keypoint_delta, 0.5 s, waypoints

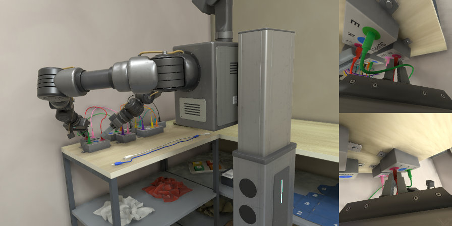R -345 316 1221, -79 62 -4, 6 0 -100, 10. L -444 315 1244, 13 70 70, -98 -1 20, 10. Base. Camera 380, -1 18 98, 100 5 0

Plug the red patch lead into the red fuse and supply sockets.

R499522501502504488501504508 L499523501512503497492502501 B500500500
